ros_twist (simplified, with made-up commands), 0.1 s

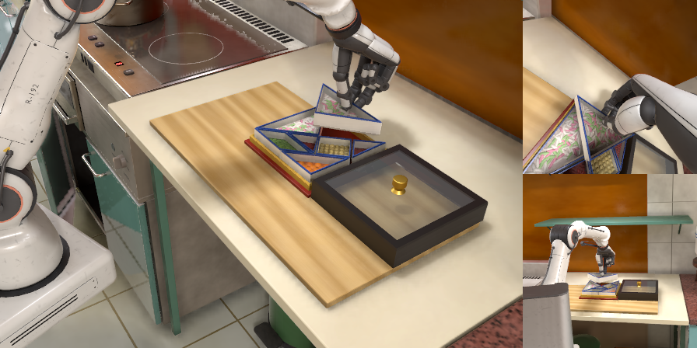R 698 -282 106, -8 3 -100, 96 -27 -9, 0, tips 21 58 176, 33 77 178, 9 76 178, -14 60 79, -31 60 72. Base. Camera -262 -807 709, 63 50 -59, 62 -78 1

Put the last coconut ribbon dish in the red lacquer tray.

twist: {linear: {x: 0.014, y: -0.031, z: -0.022}, angular: {x: 0.02, y: 0.03, z: -0.10}}
gripper: {position: 0.000}
thumb: {thumb_x: 0.000, thumb_y: 0.000, thumb_z: 0.000}
index: {index_x: 0.000, index_y: 0.000, index_z: 0.000}
middle: {middle_x: 0.000, middle_y: 0.000, middle_z: 0.000}
ring: {ring_x: 0.000, ring_y: 0.000, ring_z: 0.000}
little: {little_x: 0.000, little_y: 0.000, little_z: 0.000}
cmd_vel: {linear: {x: 0.000, y: 0.000}, angular: {z: 0.00}}
